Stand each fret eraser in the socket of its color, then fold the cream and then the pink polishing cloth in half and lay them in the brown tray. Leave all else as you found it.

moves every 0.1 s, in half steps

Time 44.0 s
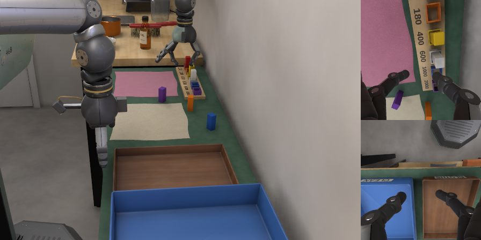C529 R459623442500600500483500599052t500465645i523603629m500534647r477603629e402535398 L506637617501600500599500486040t500530645i523399630m500472647r477399630e438546642

L437510396498542501500
L438508397500540500500
L443508408500536500500
L452506423499532502500
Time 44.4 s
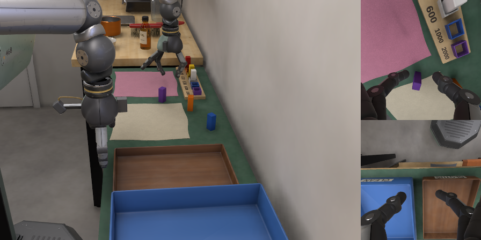C529 R459623442500600500483500599052t500465645i523603629m500534647r477603629e402535398 L493639596501600500591500458040t500530645i523398629m500472647r477398629e438545641

L464504442498524501500
L475504459498516501500
L485500479
L494498495500502500500
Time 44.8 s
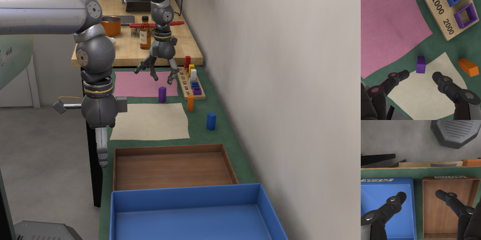C529 R459623442500600500483500599052t500465645i523603629m500534647r477603629e402535398 L488640587500600500584500446040t500530645i523398629m500472647r477398629e440544639

hold
hold
L498514499t500499500m500502500
L495530497501498502500t500495500m500505500
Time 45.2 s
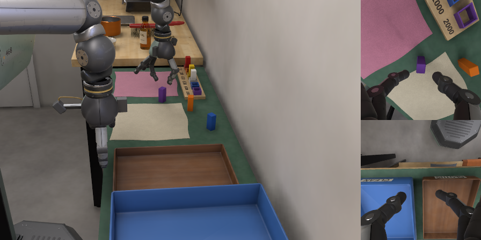C529 R459623442500600500483500599052t500465645i523603629m500534647r477603629e402535398 L488641586500600500584500446040t500530645i523398629m500472647r477398629e441545639

L496536499e514514490
L498536501t500495500m500505500e510512493
L498532501t500495500m500505500
L498528499t500495500m500505500
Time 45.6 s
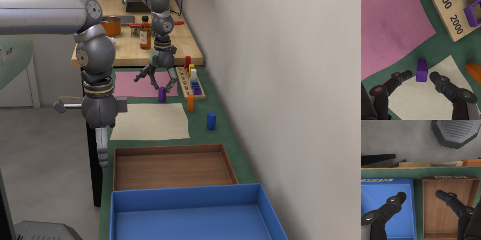C529 R459623442500600500483500599052t500465645i523603629m500534647r477603629e402535398 L488649586499600500585501447029t500524645i523398629m500478647r477398629e443548638

L498516501t500495500m500505500
Lt500496500m500505500
Lt500496500m500505500
Lt500496500m500505500
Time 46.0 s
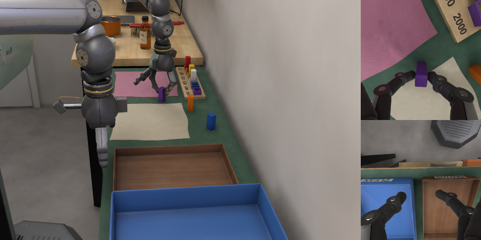C529 R459623442500600500483500599052t500465645i523603629m500534647r477603629e402535398 L488651586499600500585501447018t500519645i523398629m500484647r477398629e443549637

Lt500500501m500501500
Lt500496498i500501501m500508497r500501501
Lt500491496i500506505m500515493r500506505
Lt500487494m500519491
Lt500488495i500506505m500518492r500506505
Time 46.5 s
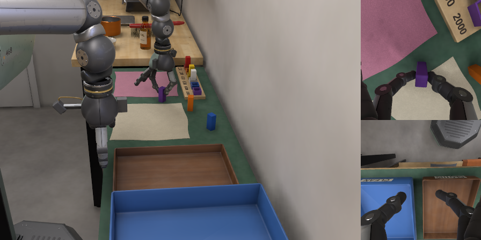C529 R459623442500600500483500599052t500465645i523603629m500534647r477603629e402535398 L488651586499600500585501447014t500518644i523402633m500486646r477402633e443549637

Li500506505r500506505
L498494501i500507505r500507505
L498476501i500507505r500507505
L498454499i500507504r500507504
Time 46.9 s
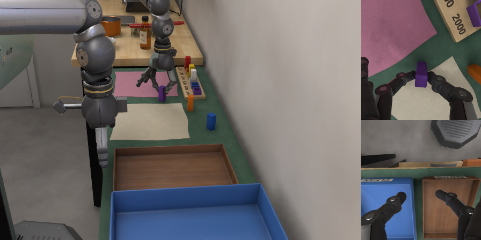C529 R459623442500600500483500599052t500465645i523603629m500534647r477603629e402535398 L488649586499600500585501447014t500518644i523409638m500486646r477409638e443548638

L498434499i500507504r500507504
L498420501500498500500i500506504r500506504
L512414507500490500500i500506503r500506503e488460493
L531422514500480500500e494452479
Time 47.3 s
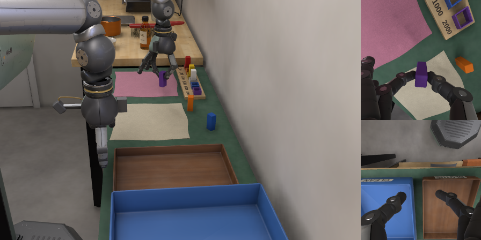C529 R459623442500600500483500599052t500465645i523603629m500534647r477603629e402535398 L489633587500600500586500449014t500518644i523417643m500486646r477417643e439541638

L566454524500460500500e512466463
L598482535500442500500i500503501r500503501e533492450
L613498541500434500500e547512440
L611506542499434498500
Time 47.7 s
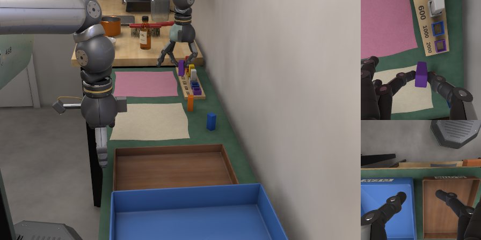C529 R459623442500600500483500599052t500465645i523603629m500534647r477603629e402535398 L508627593499600500599501486014t500518644i523421645m500486646r477421645e445538629

L578526531501452498500
L546546520501470498500
L519552509
L503544503499496498500
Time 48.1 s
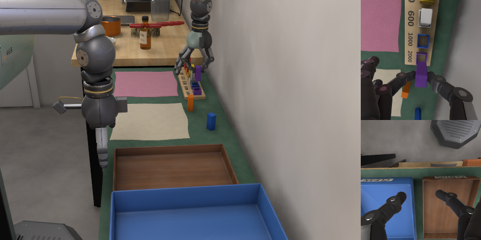C529 R459623442500600500483500599052t500465645i523603629m500534647r477603629e402535398 L521636598500600500599500511014t500518644i523422645m500486646r477422645e451545622

L498524501
hold
hold
hold
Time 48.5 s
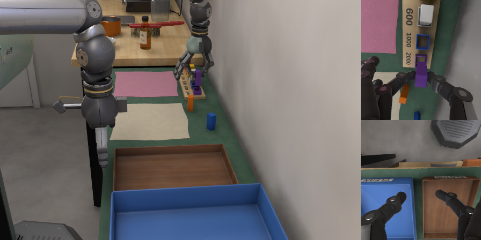C529 R459623442500600500483500599052t500465645i523603629m500534647r477603629e402535398 L521639598500600500599500512014t500518644i523422645m500486646r477422645e452547622

L496510501
L495520504
L495524504
L496520501502500499500
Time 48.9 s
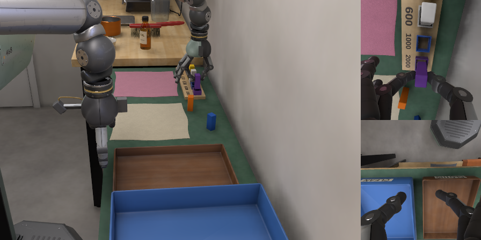C529 R459623442500600500483500599052t500465645i523603629m500534647r477603629e402535398 L520643598500600500599500512014t500518644i523422645m500486646r477422645e452549623

L496522499
L498524499
L498520501
L498512501
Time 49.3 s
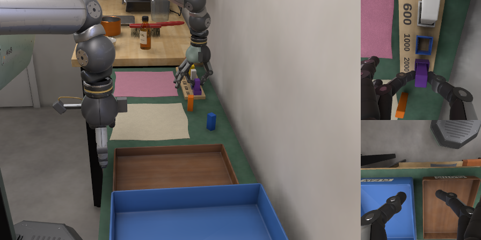C529 R459623442500600500483500599052t500465645i523603629m500534647r477603629e402535398 L520648598500600501599500512014t500518644i523422645m500486646r477422645e453551623

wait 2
Lt500491497m500514495
L498498501t500497499m500505498
Lt500501500m500499500
hold
Lt500501500
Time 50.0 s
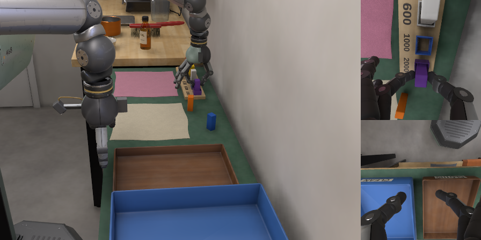C529 R459623442500600500483500599052t500465645i523603629m500534647r477603629e402535398 L520648598500600501599499512018t500519644i523422645m500484646r477422645e453552623

L496498501t500501500m500500499
Lt500503500m500497500
Lt500508500i500492496m500491500r500492496
Lt500512500i500484491m500488500r500486492
L498496501t500509500i500484490m500491500r500486492
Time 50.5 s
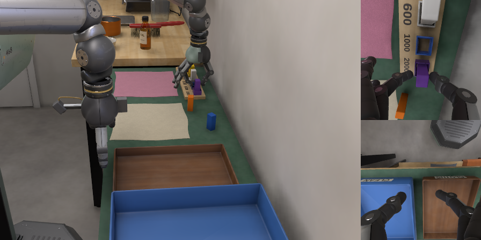C529 R459623442500600500483500599052t500465645i523603629m500534647r477603629e402535398 L520648598500600501599499512032t500526644i523414641m500477646r477415641e453551623

L498478501t500504500i500486490r500487491
L498458499i500490493r500490492
L500444485500498500500r500491493
L502442466498494501500i500496497r500495496
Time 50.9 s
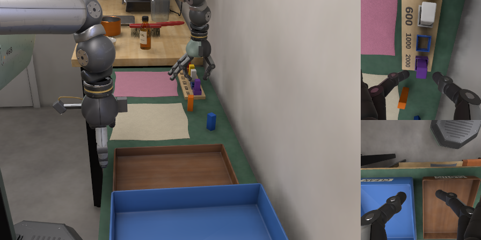C529 R459623442500600500483500599052t500465645i523603629m500534647r477603629e402535398 L520641597500600501599499512040t500530645i523399631m500472646r477401632e452548622

L508462429498486501500r500497498
L511490397501478502500
L513508377501474502500e535514402
L516510372500474500500e529514395
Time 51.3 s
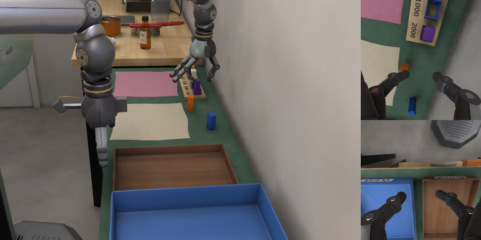C529 R459623442500600500483500599052t500465645i523603629m500534647r477603629e402535398 L523637577499600500596500527040t500530645i523397629m500472646r477397629e457547608

L515508376500474500500e525524388
L513506377500474500500e519532382
L510508388498476501500e509524378
L510508401498478499500
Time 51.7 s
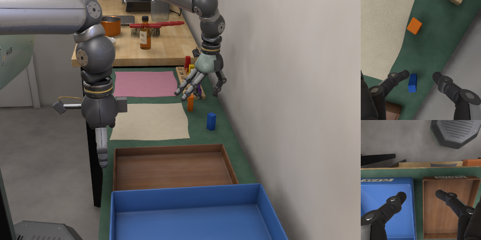C529 R459623442500600500483500599052t500465645i523603629m500534647r477603629e402535398 L527639551499600500590501545040t500530645i523397629m500472646r477398629e461552584

L509504424499484498500
L503502449500490500500
L501500475499494498500
hold
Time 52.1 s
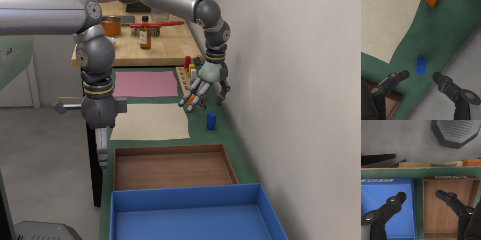C529 R459623441500600500483500599052t500465645i523603629m500534647r477603629e402535398 L529640538499600500585500553040t500530645i523397629m500472646r477398629e460556568

hold
hold
hold
hold
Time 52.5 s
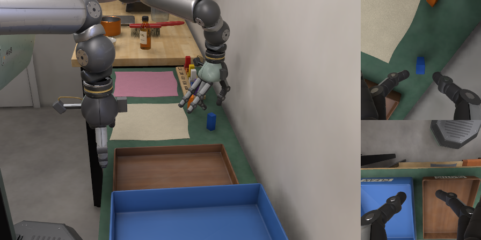C529 R459623442500600500483500599052t500465645i523603629m500534647r477603629e402535398 L529640538500600500585500553040t500530645i523397629m500472646r477398629e460556569

hold
L493500504
hold
hold
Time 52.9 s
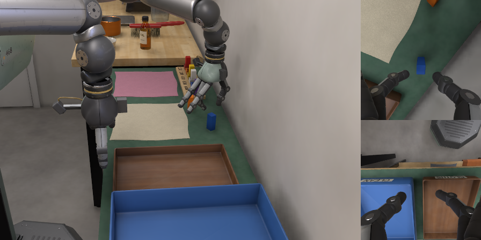C529 R459623441500600500483500599052t500465645i523603629m500534647r477603629e402535398 L528640538500600500585500553040t500530645i523397629m500472646r477398629e461556570

L495498504
hold
L496504501500498500500t500498500m500502500
L497518497500494500500t500496500m500504500
L498530494500492500500
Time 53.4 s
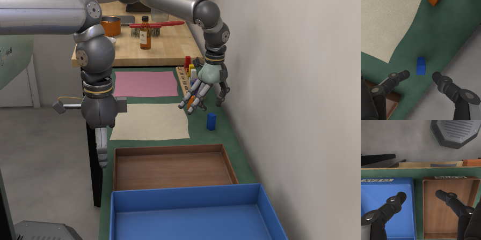C529 R459623441500600500483500599052t500465645i523603629m500534647r477603629e402535398 L529642537500600500584500554037t500529645i523397629m500473646r477398629e461557569

L499536496500494500500t500496500m500504500
L498534499t500496501m500504501
L495532504t500496501m500504501
L495524506t500496500m500504500
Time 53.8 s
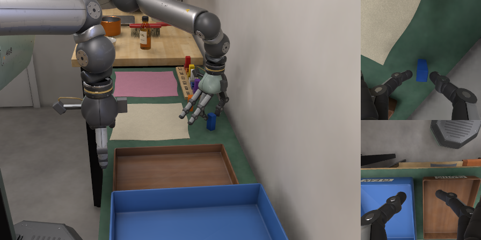C529 R459623441500600500483500599052t500465645i523603629m500534647r477603629e402535398 L529650536500600500582500557029t500524645i523397629m500478647r477398629e461563566

Lt500495500m500505500
Lt500494500m500505500
L494498502m500505500
Lt500495500m500505500
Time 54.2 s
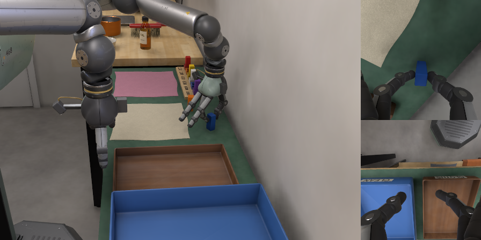C529 R459623441500600500483500599052t500465645i523603629m500534647r477603629e402535398 L529651536500600500583500556018t500519645i523397629m500483647r477398629e461564566

Lt500499499m500502499
Lt500495498i500501501m500508497r500501501
Lt500490496i500504504m500515494r500504504
Lt500487495i500508506m500520492r500506505
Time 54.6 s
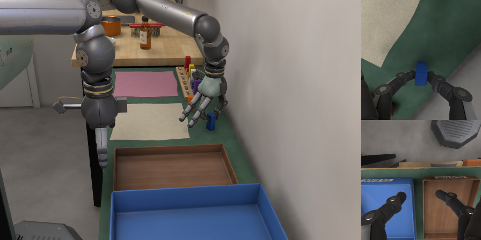C529 R459623441500600500483500599052t500465645i523603629m500534647r477603629e402535398 L529651536500600500583500556015t500518645i523399630m500485646r477399630e461564566

Li500507506m500519492r500507506
Lt500487495i500506505r500506505
Li500507505r500506505
Lr500506504
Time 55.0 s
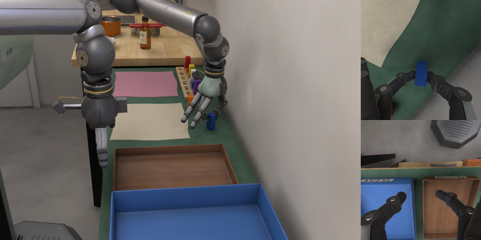C529 R459623441500600500483500599052t500465645i523603629m500534647r477603629e402535398 L529651536500600500583500556014t500517645i523407637m500485646r477406637e461564567

L495498506
Li500504503r500503502
Li500505503r500505503
Li500503502
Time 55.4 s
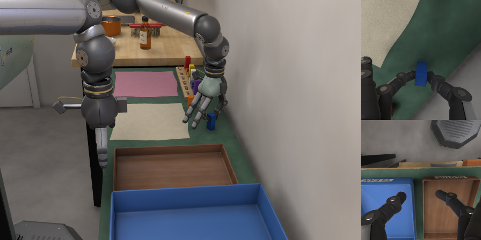C529 R459623441500600500483500599052t500465645i523603629m500534647r477603629e402535398 L529651537500600500583500557014t500517645i523413641m500485646r477412640e461564567

Li500500499
L495496504i500501500r500503501
L495478504
L495456504i500505502r500503501
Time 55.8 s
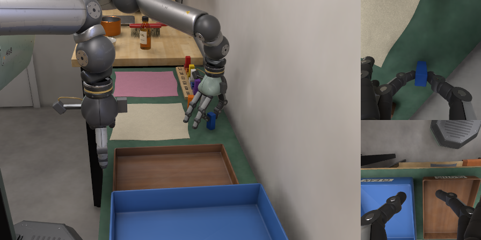C529 R459623441500600500483500599052t500465645i523603629m500534647r477603629e402535398 L529651537500600500583500556014t500517645i523415642m500485646r477417643e461563567

L494434502i500505502r500504502
L492420502i500505502r500505502e492454494
L490416516500502500500e490440509
L489422534500504500500e491436526
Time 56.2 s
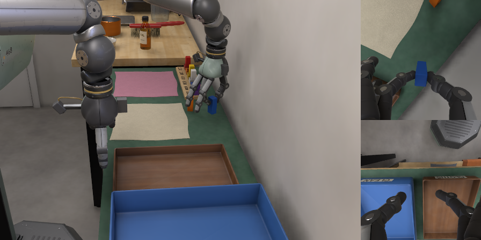C529 R459623441500600500483500599052t500465645i523603629m500534647r477603629e402535398 L529634537500600500583500556014t500517645i523421644m500485646r477422645e459551568

L486450573500512500500e495442568
L482480608500520500500
L480498627498522501500
L480498627498522501500
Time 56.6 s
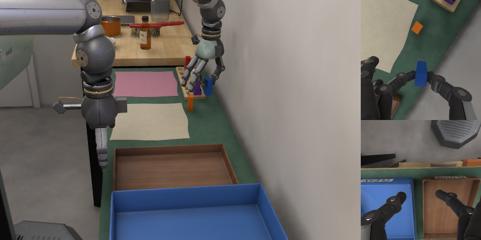C529 R459623442500600500483500599052t500465645i523603629m500534647r477603629e402535398 L526628558500600500589500545014t500517645i523421644m500485646r477423645e458540590

L478498623500524500500
L478498621502524499500
L480498621502522499500
L481498625500522500500
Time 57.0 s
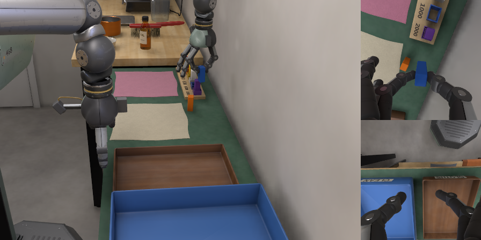C529 R459623442500600500483500599052t500465645i523603629m500534647r477603629e402535398 L522628584501600500596500529014t500517645i523421644m500485646r477423645e452537611

L481500625500524500500e478506567
L481506616501522502500e480514558
L487524588502516499500e488522543
L491546553502510499500e500532527
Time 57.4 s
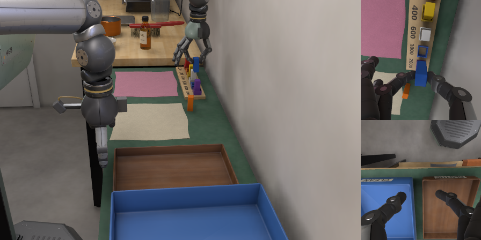C529 R459623442500600500483500599052t500465645i523603629m500534647r477603629e402535398 L519630608500600499599500514014t500517645i523421644m500485646r477423645e447539626

L495552525e508536512
L498542507e510534505
L498524499
L496508499
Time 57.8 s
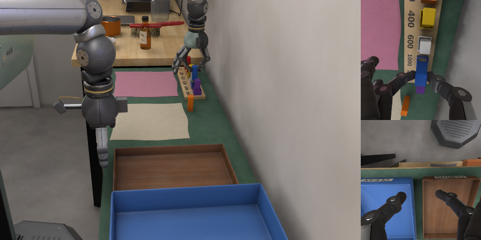C529 R459623442500600500483500599052t500465645i523603629m500534647r477603629e402535398 L518639611500600500599500512014t500517645i523421644m500485646r477423645e448545628

hold
hold
hold
hold
L499498498
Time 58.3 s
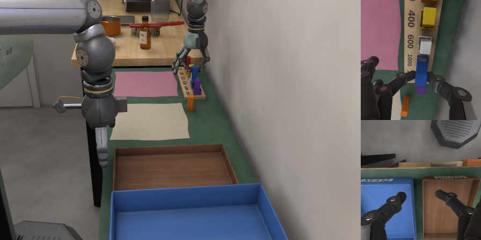C529 R459623442500600500483500599052t500465645i523603629m500534647r477603629e402535398 L518639611500600500599500512014t500517645i523421644m500485646r477423645e448545629

L501498496
hold
hold
hold
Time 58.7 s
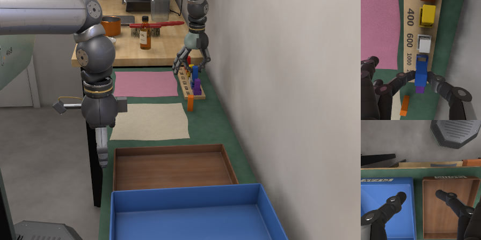C529 R459623442500600500483500599052t500465645i523603629m500534647r477603629e402535398 L519639610500600500599500512014t500517645i523421644m500485646r477423645e448545628

L499504502
L501512502
L500518500
L498520501e506522500
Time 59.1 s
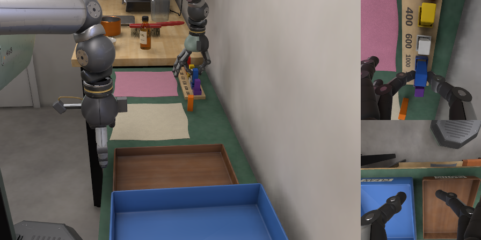C529 R459623442500600500483500599052t500465645i523603629m500534647r477603629e402535398 L519643611500600500599500512014t500517645i523421644m500485646r477423645e449547628

L498524501e507528502
L496524501e507526502
L498518501
L498512501
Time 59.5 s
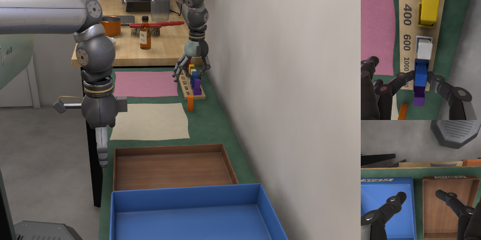C529 R459623442500600500483500599052t500465645i523603629m500534647r477603629e402535398 L519647611500600500599500512014t500517645i523421644m500485646r477423645e450551629

hold
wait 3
Lt500494498m500510497
L498498499t500501500m500501500
Lm500499500
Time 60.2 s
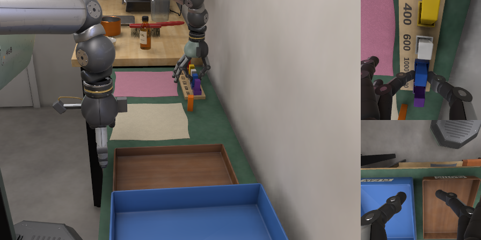C529 R459623442500600500483500599052t500465645i523603629m500534647r477603629e402535398 L519648611500600500599500512016t500519645i523421644m500484647r477423645e450551629

L498498501
Lt500501500m500499500
hold
Lt500505500i500498499m500495500r500498499
Lt500510500i500489494m500491500r500488494
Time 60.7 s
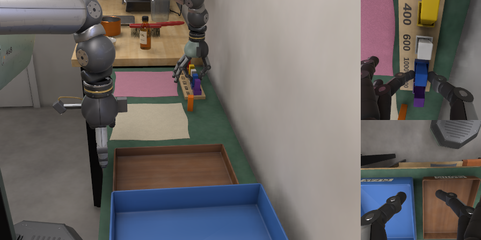C529 R459623442500600500483500599052t500465645i523603629m500534647r477603629e402535398 L519648611500600500599500512021t500520645i523421644m500482647r477422645e450551629

Lt500511500i500486492m500489500r500483491
L496494499t500507500i500486492r500486492
L496478499i500489493r500487491
L498460499i500490493r500491493
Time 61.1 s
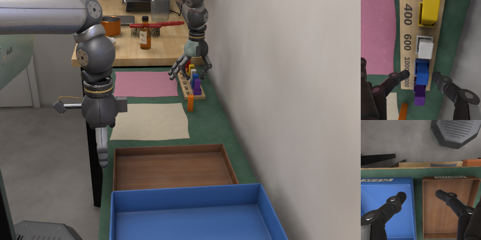C529 R459623442500600500483500599052t500465645i523603629m500534647r477603629e402535398 L519646611500600500599500512040t500530645i523404635m500472647r477405635e449551629

L496448487500502500500r500493494
L493446469500504500500
L489468436500508500500i500497497
L485494407500512500500r500497497
